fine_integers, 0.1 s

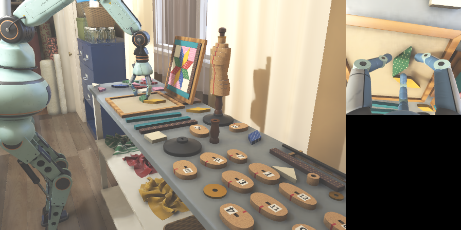R 480 -259 38, 0 0 -100, 92 -39 0, 57, tips 0 -37 146, 32 18 147, -31 18 147. Base. Camera 25 -1521 394, 41 85 -33, 90 -44 -1
47961,-25923,3843,26170,17350,34,5691,0,-3675,14646,3171,1809,14697,-3131,1799,14654,0,0,0

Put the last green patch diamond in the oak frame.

48704,-21307,5488,26519,16777,-38,5715,0,-3687,14644,3188,1806,14690,-3079,1755,14650,-4,-1,1
